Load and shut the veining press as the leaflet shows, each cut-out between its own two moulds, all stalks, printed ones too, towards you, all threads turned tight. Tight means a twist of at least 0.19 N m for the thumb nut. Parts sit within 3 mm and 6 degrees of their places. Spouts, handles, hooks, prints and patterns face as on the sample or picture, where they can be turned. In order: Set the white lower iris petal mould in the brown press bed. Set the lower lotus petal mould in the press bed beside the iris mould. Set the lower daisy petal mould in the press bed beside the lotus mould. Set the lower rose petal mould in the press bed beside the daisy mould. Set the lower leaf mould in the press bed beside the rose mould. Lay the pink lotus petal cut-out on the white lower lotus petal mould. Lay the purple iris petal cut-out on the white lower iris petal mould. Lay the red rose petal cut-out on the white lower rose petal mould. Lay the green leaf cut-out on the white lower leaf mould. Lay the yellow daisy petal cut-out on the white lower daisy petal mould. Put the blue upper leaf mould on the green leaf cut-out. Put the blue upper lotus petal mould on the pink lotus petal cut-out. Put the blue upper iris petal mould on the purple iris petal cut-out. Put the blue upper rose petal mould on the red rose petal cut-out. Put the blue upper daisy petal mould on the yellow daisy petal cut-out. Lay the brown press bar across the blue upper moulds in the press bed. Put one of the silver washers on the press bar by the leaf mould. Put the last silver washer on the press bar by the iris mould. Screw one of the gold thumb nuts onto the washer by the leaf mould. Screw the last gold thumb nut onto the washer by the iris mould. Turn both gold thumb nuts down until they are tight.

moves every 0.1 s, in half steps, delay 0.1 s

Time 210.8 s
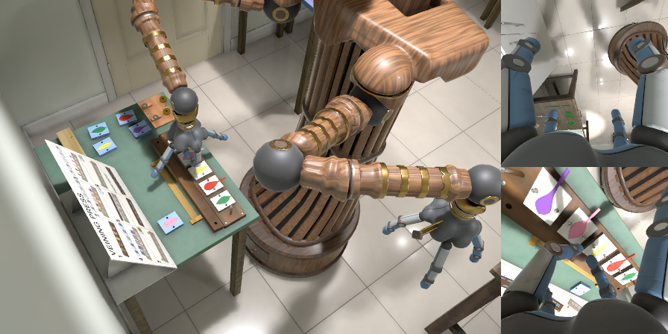C556 R456828478501600495558496419016t500483679i645500659m500518679r359500662e426716575 L625761368500600500405500532195t500610679i610500679m500390679r390500679e524696381

R385496561496500501500r497500497e513496591
R384498558496502501500e514500579
R381498552494502501500e514508569
R377498547e511516557
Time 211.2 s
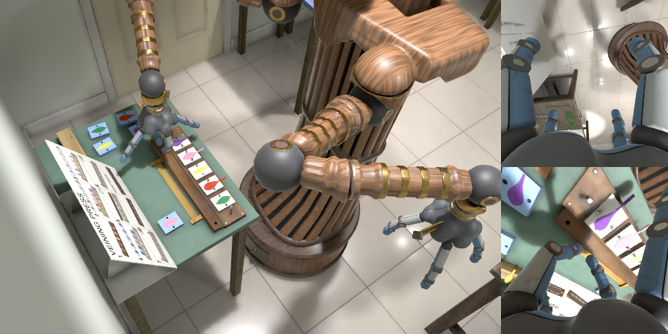C556 R431827490501600491558492419016t500483679i645500659m500518679r354500658e429716594 L625761368500600500405500532195t500610679i610500679m500390679r390500679e524696381

R378498539496502501500e507522539
R375500527495502503500e502524518
R373502511495500503500e494530493
R375504492497500503500e487538468
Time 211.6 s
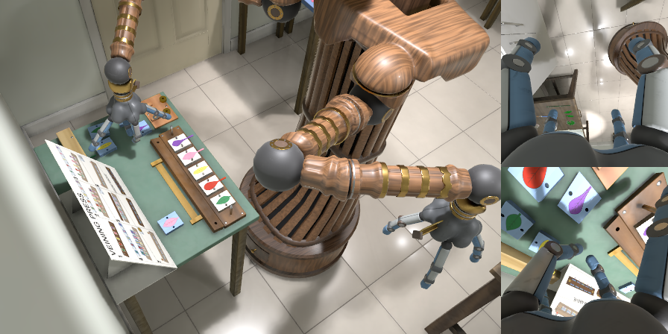C556 R403828498501599488557489419016t500483679i645500659m500518679r354500657e430721600 L625761368500600500405500532195t500610679i610500679m500390679r390500679e524696381

R388504470497502503500e484536450
R411508451497502503500e479538429
R436508447e484528432
R464506453e488518439
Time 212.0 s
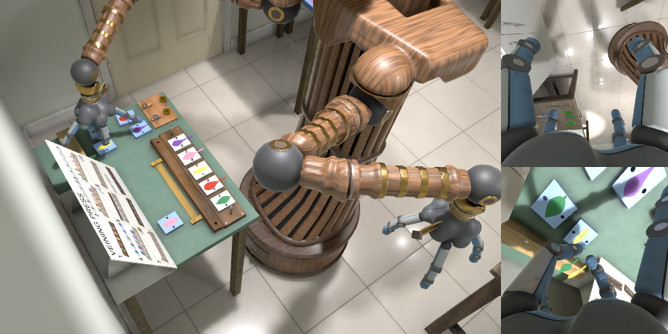C556 R380829491501599485557487419016t500482679i645500659m500518679r354500657e426728588 L625760368500600500405500532195t500610679i610500679m500390679r390500679e524696381

R488508468e493516459
R498500484
hold
R502498501
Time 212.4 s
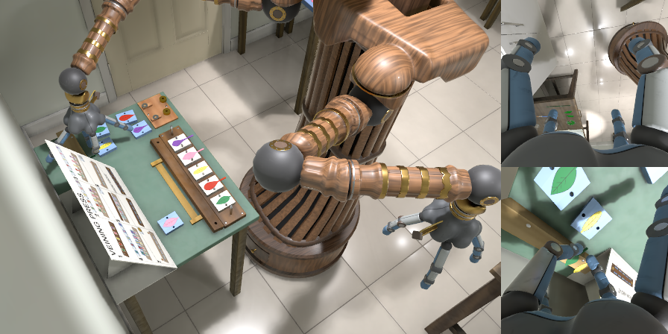C556 R376830485500599485557488419016t500482679i645500659m500518679r354500657e425730583 L625761368500600500405500532195t500610679i610500679m500390679r390500679e524696381

hold
R501504498497500495500
R500514492494498485500
R500522490492498481500
